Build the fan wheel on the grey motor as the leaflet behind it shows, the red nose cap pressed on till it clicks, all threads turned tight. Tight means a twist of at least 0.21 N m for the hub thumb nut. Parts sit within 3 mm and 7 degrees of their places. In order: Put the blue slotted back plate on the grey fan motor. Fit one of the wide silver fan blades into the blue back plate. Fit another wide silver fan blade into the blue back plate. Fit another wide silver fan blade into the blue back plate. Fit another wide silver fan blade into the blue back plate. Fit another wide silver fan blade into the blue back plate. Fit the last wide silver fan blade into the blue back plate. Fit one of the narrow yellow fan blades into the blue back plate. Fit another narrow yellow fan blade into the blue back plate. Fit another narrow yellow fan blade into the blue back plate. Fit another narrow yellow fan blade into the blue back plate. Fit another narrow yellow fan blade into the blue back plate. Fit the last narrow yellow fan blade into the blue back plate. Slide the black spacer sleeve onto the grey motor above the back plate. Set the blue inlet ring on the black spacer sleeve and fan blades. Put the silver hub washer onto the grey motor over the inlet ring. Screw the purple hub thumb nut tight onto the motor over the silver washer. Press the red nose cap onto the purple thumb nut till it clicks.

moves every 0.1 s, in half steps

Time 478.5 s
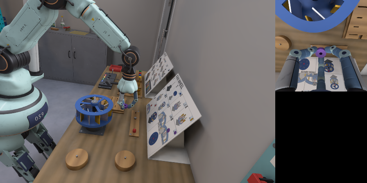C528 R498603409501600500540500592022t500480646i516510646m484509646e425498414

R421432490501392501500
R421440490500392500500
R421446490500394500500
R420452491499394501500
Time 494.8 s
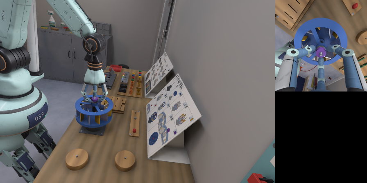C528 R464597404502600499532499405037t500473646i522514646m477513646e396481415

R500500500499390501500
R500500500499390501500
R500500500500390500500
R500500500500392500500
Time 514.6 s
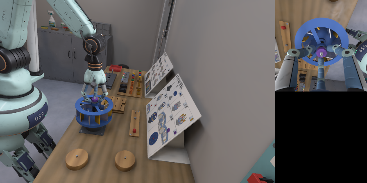C528 R464598404502600499406502535036t500474647i523513647m478513647e396481415

R500500500500502500500t500506500i495497500m505498500
R500500500500506500500
R500500500500508500500t500506500m505497500
R500500500500514500500t500506500i495497500m505497500
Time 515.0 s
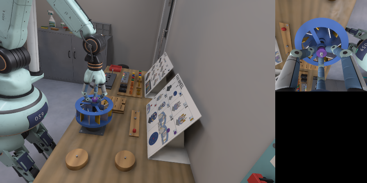C528 R464598404502600499408502539027t500479647i519511647m482511647e396481415

R500500500500550500500t500501500i499499500m502498500
R500500500501588499500t500511495i487492493m513492493
R499500499501606499500t500521488i474486483m524485483
R499500499501610499500t500528483i466482474m532481475
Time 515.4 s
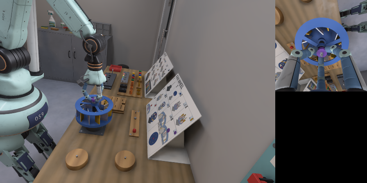C528 R464598404502600499450502587022t500482646i518510646m484509646e396481415

R500500500501610499500
R499498501503610500500i468481476m531484477
R500498503503610500500
R501498501501610499500m532485477
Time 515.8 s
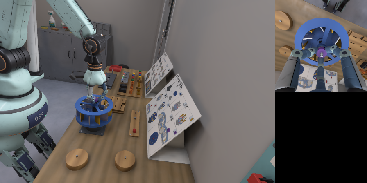C528 R464598404502600499531500595021t500482646i517510646m484508646e396481415

R500498503501610499500
R500498503501610499500
R501498501501608499500
R503496503501608499500
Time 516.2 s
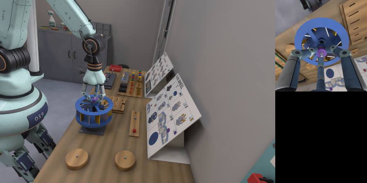C528 R463598404502600499591499541021t500482646i517510646m484508646e396481415

R503496503501610499500
R504498502501610499500
R504496502501610499500
R504496502501610499500m532486477
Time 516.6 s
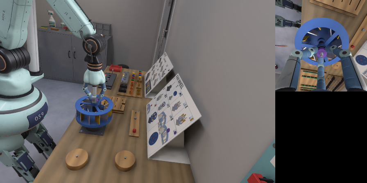C528 R463598404501600499592499461021t500482646i518510646m484508646e396481415

R504496502500610497500
R506496500500610497500
R506496500502610496500
R507496499500610497500i466484476m530483477
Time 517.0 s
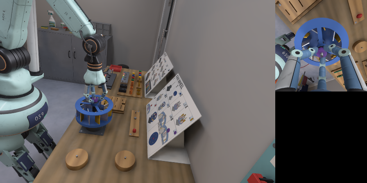C528 R463598405502600499534499406021t500483646i519503645m488515646e396481415

R504496499501612499500t500525485i465489477m528478477
R503496497500612497500i464494477m525474477
R504496496500610497500i463497478m523471478
R504496496500606497500i462499478m522470478
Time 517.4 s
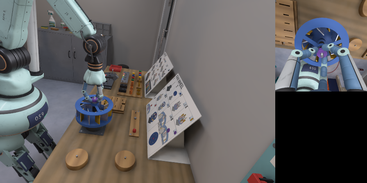C528 R464599405502600499454500411021t500483645i519500645m490518645e396481415

R499500499500500500500i462500478m521468477
R499500499t501524486i462502478m520466477
hold
hold
Rt501524486i463501478m524467476
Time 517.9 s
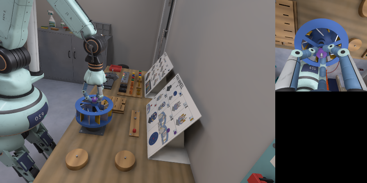C528 R464599405502600499463500407021t500483645i517503645m486515646e397481415

hold
R497500500500512500500t501524486i462502478m523466475
R497500500500528500500
R497500500500528500500t501524486i462504478m523464475
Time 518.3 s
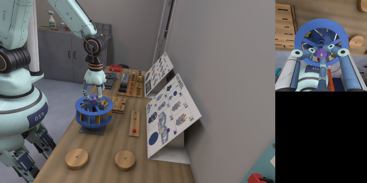C528 R464599405501600499452500412021t500483645i517503645m486515646e397481415

Rt501524486m522464474
R496500501500506500500t501524486i461505478m522463474
Rt502524486m522462474
Rt502523487i463504479m522464474
Rt501512495i480500491m515481489
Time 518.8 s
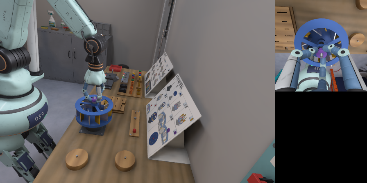C528 R464599405501600499449500414021t500483645i517503645m486515646e397481415

R496498501t500499500i500500501m500500501
Rt500498500i502501500m498501500
R497498500t500496500i503503500m495501500
R499490499t500492500i506508500m490501500
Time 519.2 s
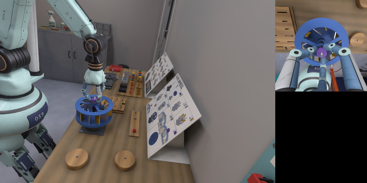C528 R464598405501600499449500414028t500479646i522503646m484517646e396481415

R499478499t500490500i505511500m490500500
R503462500t500493500i504511500m493499500
R508448500i501506500m497498500
R528454498i500502501
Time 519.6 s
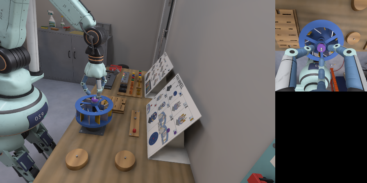C528 R465589405502600499448500414042t500471646i526514646m476516646e392479416

R555474494t500500501
R584504492m500499500
R602528491501502501500i499500500
R609546490
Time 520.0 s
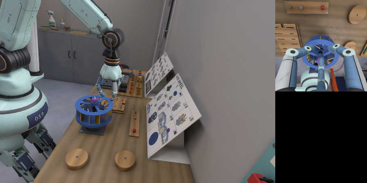C528 R484591403500600500448500415042t500471647i525514647m475515646e406485414

R606556490
R599566491
R594574491
R585584493501502499500
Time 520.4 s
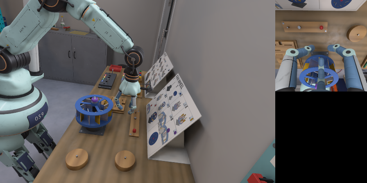C528 R505605401500600500447500415042t500471647i525514647m475515646e427500411

R572586495
R554582496
R533570497
R516552499
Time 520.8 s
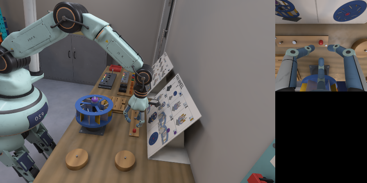C528 R515622400499600501447500415042t500471647i525514647m475515646e440516409

R506534500
R500518500
hold
hold
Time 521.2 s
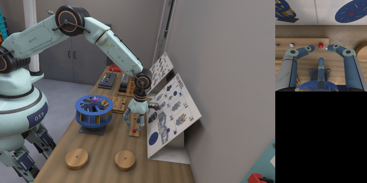C528 R516625400500600500447500415042t500471647i525514647m475515646e442518409

hold
hold
R501510501t500506500i495497500m503498501
R504520502499498501500
R504528502t500506500m504497500
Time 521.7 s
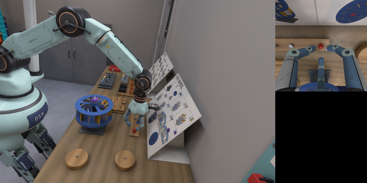C528 R516627400500600500447500415035t500475647i522513647m477514647e443520409

R501532501t500506500i495497500m505497500
R501530501t500506500i495497500m505497500
R500526500t500506500i495497500m505497500
R500518500t500506500i495497500m505497500
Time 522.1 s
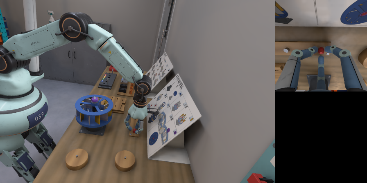C528 R516633401499600500448500415024t500481647i518510647m482511647e445523409

R500510500t500506500i495497500m505497500
Rt500506500i495497500m505497500
Rt500502500i497499500m503498500
Rt500504498i495497497m505497497
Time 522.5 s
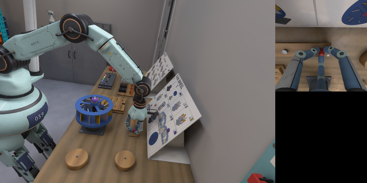C528 R516635401500600500448500415015t500487648i514508648m485509648e445524409

Rt500507495i491495494m509494494
Rt500509495i488493493m512493493
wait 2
Ri489494494
hold
R500498500
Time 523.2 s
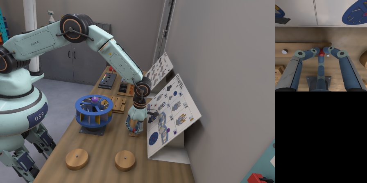C528 R516635401500600500448500415013t500487646i513507646m486508647e445524409

R500486500
R499472501
R493446501
R484422501
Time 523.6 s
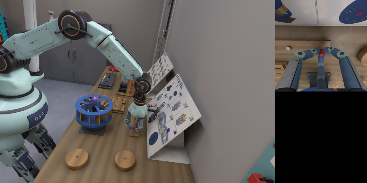C528 R516629401500600500448500415013t500487646i513507646m486508647e443520409

R463408502
R442402503
R428408505500500500500
R419414505
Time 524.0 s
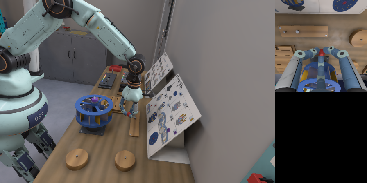C528 R504608401501600500448500415013t500487646i513507646m486508647e429502411

R412420506
R406426506
R402434508
R399442508
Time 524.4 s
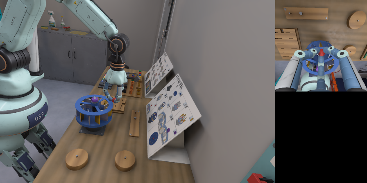C528 R484592403501600500448500415013t500487646i513507646m486508647e409487413

R404456506501502501500
R415474507
R436500506
R459520503
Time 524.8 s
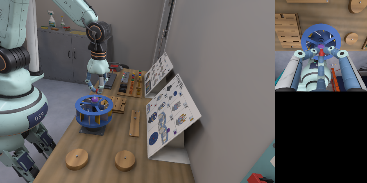C528 R466586404502600500447501415013t500487646i513507646m486508647e392479415

R480524500
R494520500
hold
hold
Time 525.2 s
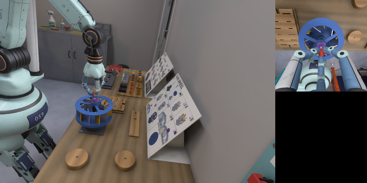C528 R463591404501600500447501415013t500487646i513507646m486508647e392479415

hold
hold
R503502500499500499500t500511494i485492491m516492491
R506506500t500512494i484491491
R506508503500500497500m517492490
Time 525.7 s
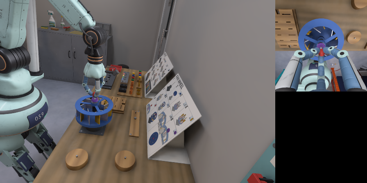C528 R464591404501600500447500415012t500488646i513507646m487508646e392479415

R504508502
R500506500
R500508500
R500510500
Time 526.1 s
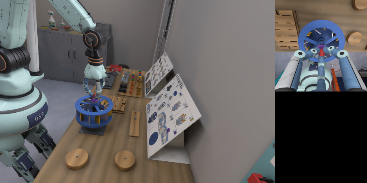C528 R464592405502600500447501415012t500488646i513507646m487508646e393480415

R500512500i483492490m515491492
R500500500
hold
R500500500
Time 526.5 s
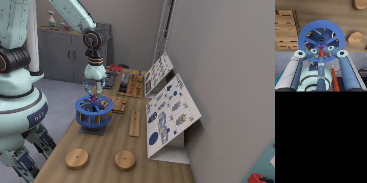C528 R464593405502600500447501415012t500488646i514506646m487508646e393480415

hold
hold
Ri482493490
hold
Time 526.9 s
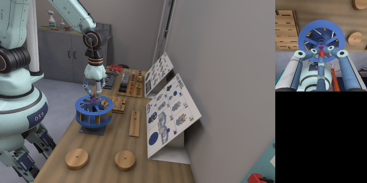C528 R464593405502600500447501415012t500488646i514506646m487508646e393480415

R500494500
R500490500
R500492500
hold
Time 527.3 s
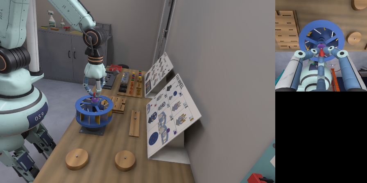C528 R464591405502600500447501415012t500488646i513507646m487507646e392479415

hold
hold
R499502501494500494500
R496504501486500486500
R494506503486500486500
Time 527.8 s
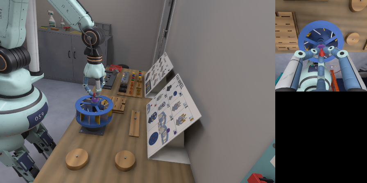C528 R464592405507600495447500415012t500488646i513507646m487507646e390479416

R497506503493500493500
R501506501i481493490m516493491
R501508499
R500510500
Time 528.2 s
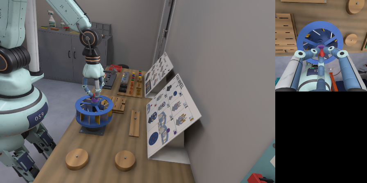C528 R464593405510599492447499415012t500489646i513507646m487508646e389478417

R500510500
R500510500
R500508500
R500508500
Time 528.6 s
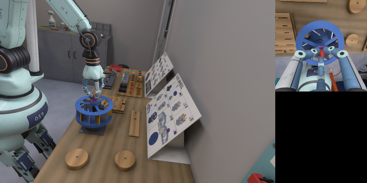C528 R464595405511599492447499415012t500489646i513508646m487508646e390479417

hold
R500500500
hold
hold
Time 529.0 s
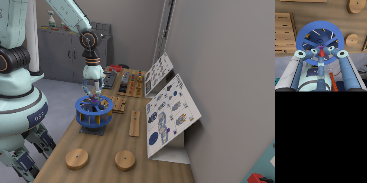C528 R464595405510599492447499415012t500489646i513508646m487508646e390479417

hold
hold
hold
R501498499t500506498i490495495m509496496
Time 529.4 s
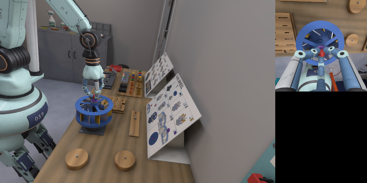C528 R464595405510599492447499415012t500489646i513508647m487508646e390479417

R501496499t500501500i499499500m501500500
R500494500t500498500i502501500m498501500
R501492499t500496500i504502500m497502500
R502484496508500509500t500493499i504502499m496502499
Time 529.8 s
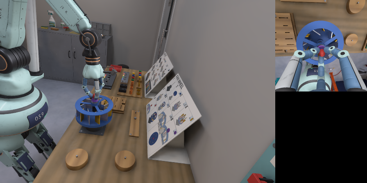C528 R464593405510599492447499415017t500486646i515509647m485509646e389478417

R502478493515500519500t500493500i504502500m495503500
R500480494512500516500i502501500m498501500
R501484499i501500500m500500501
hold
